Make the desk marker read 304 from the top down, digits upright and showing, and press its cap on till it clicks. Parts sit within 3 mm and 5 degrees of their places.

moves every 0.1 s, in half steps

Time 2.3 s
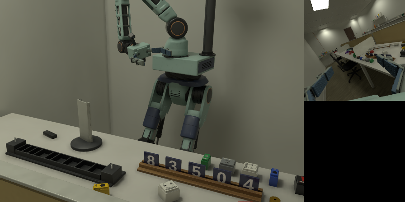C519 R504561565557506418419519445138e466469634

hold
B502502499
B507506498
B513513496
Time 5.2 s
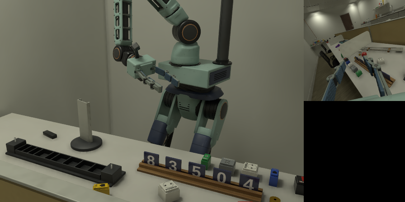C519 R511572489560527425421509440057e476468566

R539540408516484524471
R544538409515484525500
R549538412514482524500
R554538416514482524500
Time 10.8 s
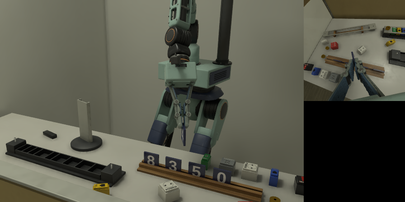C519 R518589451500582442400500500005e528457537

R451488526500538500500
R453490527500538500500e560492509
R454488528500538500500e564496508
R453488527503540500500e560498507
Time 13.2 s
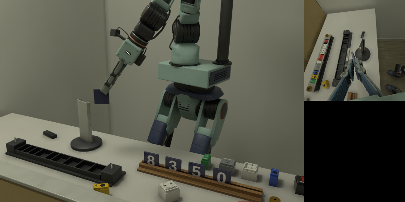C519 R456572487443582508515500599005e537457537

R454486528500536500500e456508489
R453488530501538501500e456510486
R451492528500538500500e456514483
R453496527500538500500e451518485
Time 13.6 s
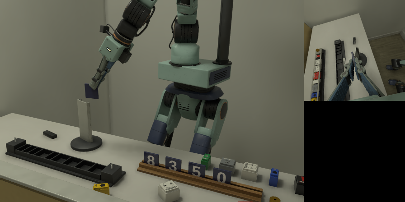C519 R448570492447582522538500592005e528459534

R451500528500538500500e443520485
R451506528500536500500e439522486
R454510526500534500500e442524489
R461512524500528500500e449522490
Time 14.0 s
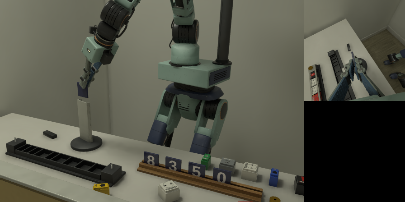C519 R436572499456582537565500576005e515464531

R475508515500518500500e469514495
hold
hold
hold
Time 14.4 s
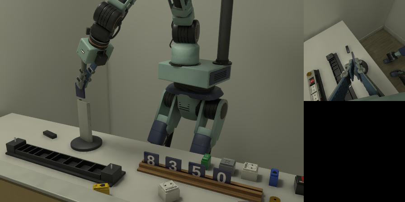C519 R434572500458582540568500573005e511466530

R506504497
R511510494
R514514494501500501500
R510516495
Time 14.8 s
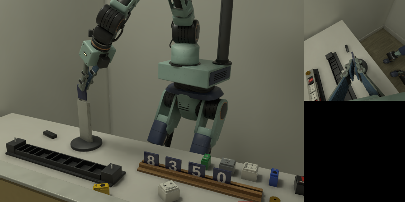C519 R436575499457581540568500573005e512466529

R506520497
R501524499
R500534500
R497538503501500499500e484514491
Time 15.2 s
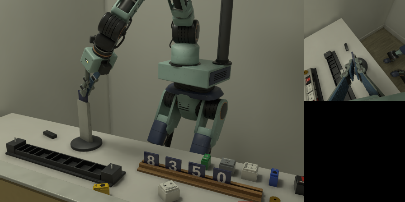C519 R437580499457581540568500573005e511469527

R497526503e481510496
R497514503500500500522e486504500
Re492502503
R497502503
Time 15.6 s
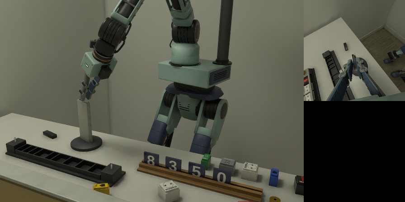C519 R437583499457581540568500573020e509470527

hold
hold
hold
hold
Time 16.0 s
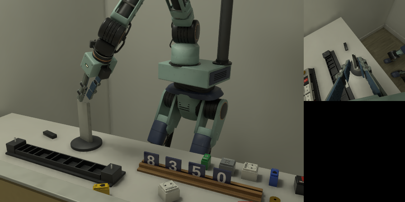C519 R437583499457581540568500573028e508470527

hold
hold
hold
R512484493500490500500
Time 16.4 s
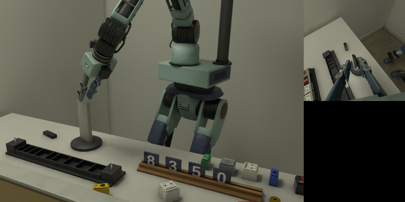C519 R437583499457581540567500574028e508470527

R525472485500478500500
R535474480500468500500
R536488479500464500500
R537500478500462500500
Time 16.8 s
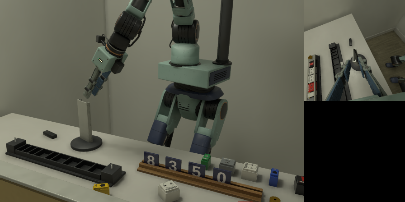C519 R444578494449581528547500588028e514464532

R537506478501464501500
R536508476501464501500
R536510476501464499500
R537510478501462499500
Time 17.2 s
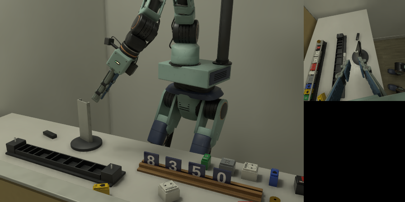C519 R452580489443581514522499598028e519460535

R539510476500462500500
R539508476500464500500
R539508476500464500500
R537510478500462500500
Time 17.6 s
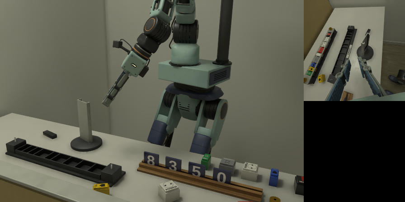C519 R461582484442581497493498600028e524457538

R536510476500462500500
R536510476500464500500
R539510476500464500500
R539508476499462499500
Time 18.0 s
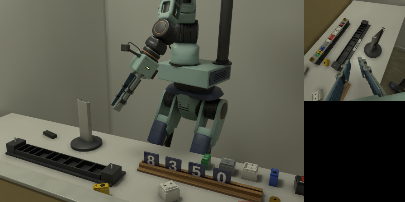C519 R469585478445581481466498594028e527456540

R536508476499462499500
R536508476500464500500
R539508476500464500500
R540508475500462500500
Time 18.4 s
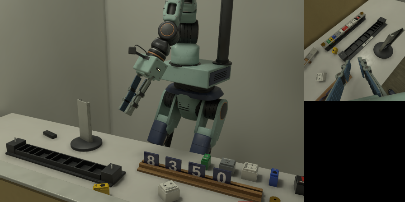C519 R478586473452582467441498581028e529455542

R539510476500462500500
R539510476500462500500
R539508476500462500500
R536506476500462500500
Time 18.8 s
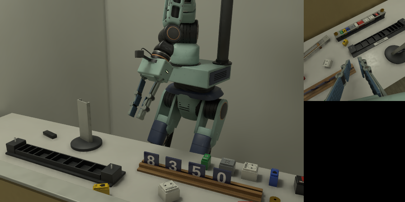C519 R486589468464582455421498561028e526454542

R537508475500462500500
R537508475500462500500
R539508476500462500500
R539508476500462500500
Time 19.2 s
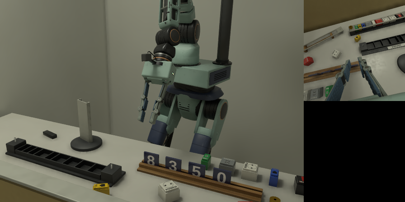C519 R495591463478582447407498537028e518455543

R539510476500462500500
R539510476500462500500
R539510476500462500500
R539508476500462500500
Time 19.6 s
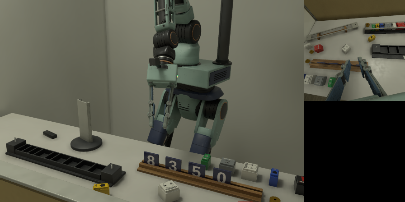C519 R503593458493582443400498509028e509458543

R540510477500462500500
R540510477500462500500
R540510477500462500500
R539510479500462497500
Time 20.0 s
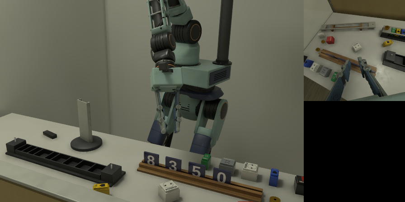C519 R512595453509582444402498481028e499463542

R540510477500462497500
R539510476500462500500
R540510477500462500500
R539510479501462499500
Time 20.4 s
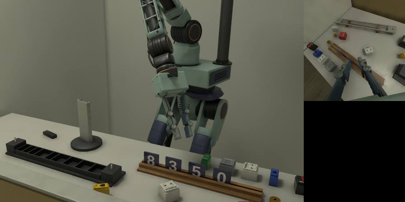C519 R520597448525582449411499454028e489471540

R539508479501462499500
R540508477499464499500
R542510479499464499500
R542512479500462500500e469556474
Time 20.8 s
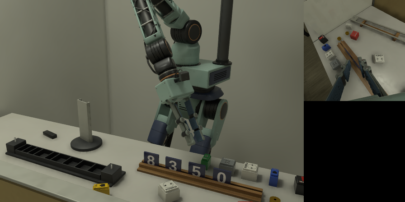C519 R529599444539582458427499431028e482480536

R543516477500462500500e473562467
R542528476500464500500e482566461
R543538475500464497500e491570454
R540544477500468497500e500568453
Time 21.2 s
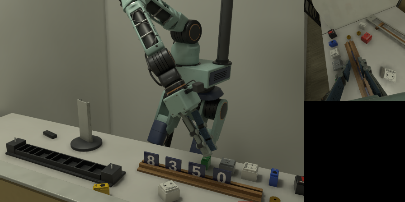C519 R538606438549582471449500414028e478494527

R533542482500474500500e503560462
R520526491499486501500e502536477
R507508496e501512493
hold
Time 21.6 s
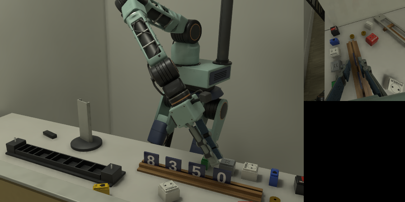C519 R542610436551582475457500410028e479503521

R500498500500500500500
hold
R500500500
R500504500
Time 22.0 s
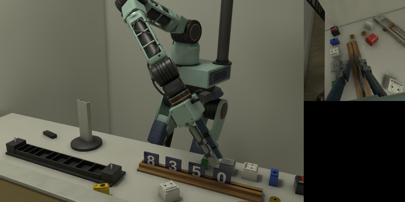C519 R542610436551582475457500410028e479503522

R506520497
R511538491
R510542493501498499500
R506536497
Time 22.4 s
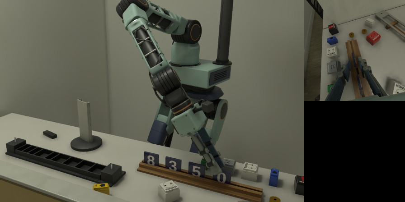C519 R543618435552582476458501409028e480507519

R501520499
hold
hold
R500500500500500500472
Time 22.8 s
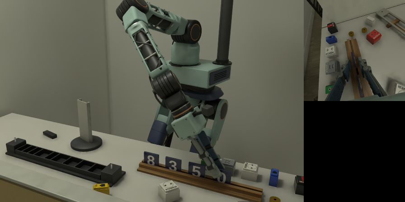C519 R543619435552582476458500409028e480509518

hold
hold
hold
hold
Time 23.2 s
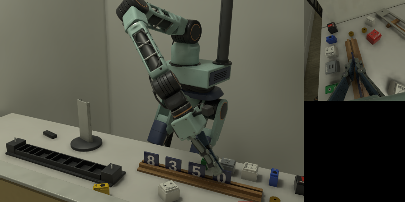C519 R543619435552582476458501409005e480510518

hold
hold
hold
R501470501
R500438503500502500500
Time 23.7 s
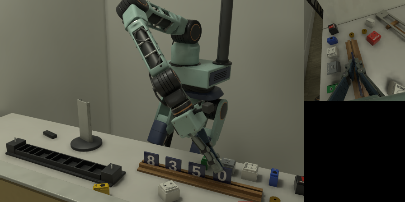C519 R544615435552582476458500409005e480508518

R490414507499510501500
R481412512500518500500
R469436518501526499500
R464464521501534499500
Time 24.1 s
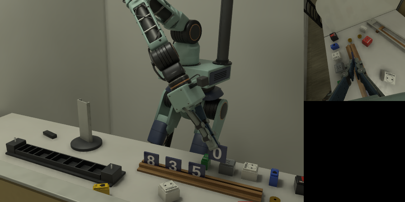C519 R539599438547582468444500417005e481491526

R460482523500538500500
R458486521500538500500
R460488523500536500500
R460490523500536500500
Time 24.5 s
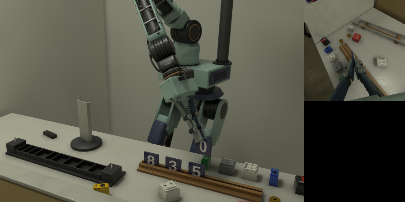C519 R530596443537582456423500436005e484480535

R460488523500538500500
R458488521501538501500
R460488523501538501500
R461486521500536500500
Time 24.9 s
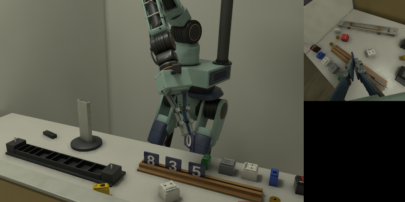C519 R521593448523582447408500460005e491469540

R460486523500538500500
R460486523500538500500
R461488521500538500500
R460488523500536500500
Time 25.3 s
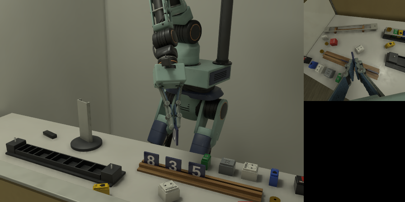C519 R513591453507582443401500488005e500462543

R460486523501536501500
R461486524501538501500
R463486522500538500500
R461488524500538500500
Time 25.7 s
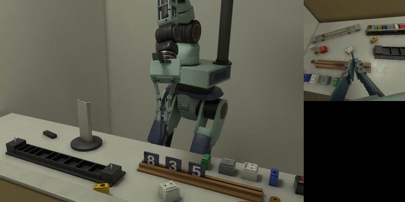C519 R504588458491582443401500516005e511456546

R458488524500538500500
R461488524500538500500
R460488523500538500500
R461488524501538499500
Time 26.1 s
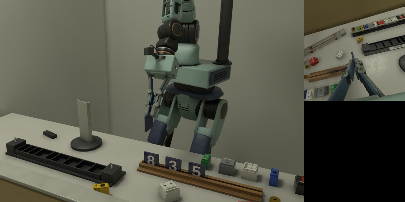C519 R495585463476582448410500543005e522453546

R461490524501538499500
R463490525501538501500e569500488
R467492521501534501500e572504485
R469494518500530500500e563508485
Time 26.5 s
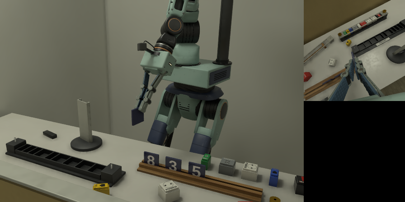C519 R487582468463582457424500565005e536452545

R471494517500528500500
R469490518500528500500
R470492521500530500500
R465492522501532499500
